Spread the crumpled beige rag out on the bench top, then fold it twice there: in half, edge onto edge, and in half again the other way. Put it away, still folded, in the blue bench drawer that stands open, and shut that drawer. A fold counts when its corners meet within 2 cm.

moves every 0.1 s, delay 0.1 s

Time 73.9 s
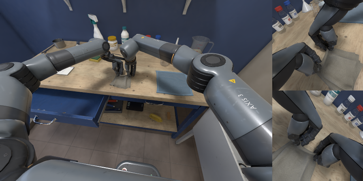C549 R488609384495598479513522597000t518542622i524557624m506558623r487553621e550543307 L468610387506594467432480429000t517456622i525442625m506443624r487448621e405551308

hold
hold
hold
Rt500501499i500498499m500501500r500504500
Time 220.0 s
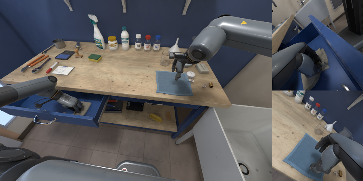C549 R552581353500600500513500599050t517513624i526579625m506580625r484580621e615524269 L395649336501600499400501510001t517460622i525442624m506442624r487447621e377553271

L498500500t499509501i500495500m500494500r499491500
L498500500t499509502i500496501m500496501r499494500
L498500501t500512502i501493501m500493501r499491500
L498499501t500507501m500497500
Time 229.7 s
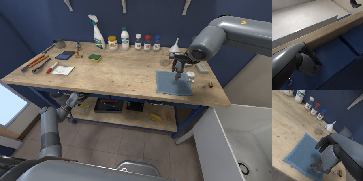C548 R552581353500600500513500599050t517513624i526579625m506580625r484580621e615524270 L406643365548547574475588461000t516461624i524451624m506449625r487453619e420618252

Li500498500
L500500501i500498500
R500500500 Li500498500
Li500498500
Li500498500
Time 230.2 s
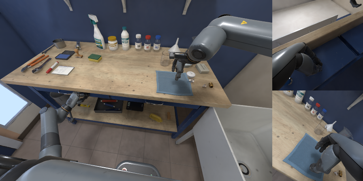C549 R552581353500600500514500599050t517513624i526579625m506580625r484580621e615524270 L406643365548547574475588461000t516461624i524451624m506449625r487452620e420618252

Li500498500
Li500498500
Li500498500
L500500500i500498500
L498499491i500498500
L497498479i500498500
L495497465499500501500t501498499i500495501m500499500r500498500
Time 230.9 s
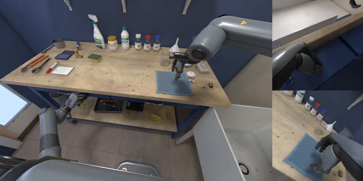C549 R552581353500600500513500599050t517513624i526579625m506580625r484580621e615524269 L406643362548547574474588461000t516461624i524451624m506449625r487449621e421618250

R501499499 L493494457497500502500t501499499i500496500m500498500r500498500
L492488456494500504500t501505500i501491501m500492500r499492500
L494483459490501506500t501500500i501493501m500497500r500497500
L495481465488501508500t500505500i501491500m500493500r499493500
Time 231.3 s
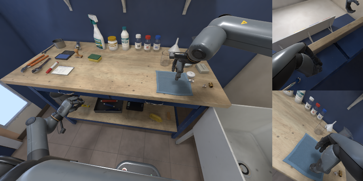C549 R552581353500600500513500599050t517513624i526579625m506580625r484580621e615524269 L403639344545555571470584454000t516463623i524449625m506445624r487445621e422618234

L496482471488500508500t500499500i500495499m500499500r500499500e488485462
R500500500 L497486478491500506500t500506500i501491499m500494500r499494500e489486472
L498490485494500503500t500509500i501488499m500490500r499490500
L499495493497500502500t500512500i501488500m500488500
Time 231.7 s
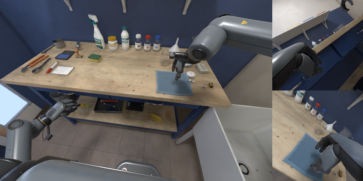C549 R552581353500600500513500599050t517513624i526579625m506580625r484580621e615524269 L402633332539569561462572442009t516466624i525440625m506441625r486440621e418612218

L500499498r499492500
hold
hold
Lr500499500
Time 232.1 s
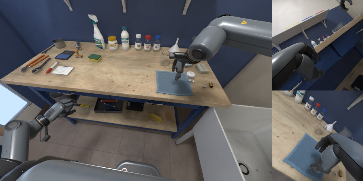C549 R552581353500600500513500599050t517513624i526579625m506580625r484580621e615524269 L402632331538571559461570441029t516476624i526431625m506430625r485431621e417611215

hold
hold
hold
hold
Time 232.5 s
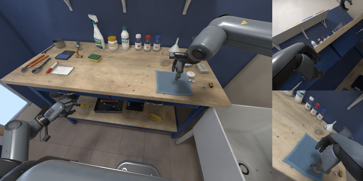C549 R552581353500600500513500599050t517513624i526579625m506580625r484580621e615524269 L402632331538571559461571441030t516477624i526430625m506430625r485430621e417611215

hold
hold
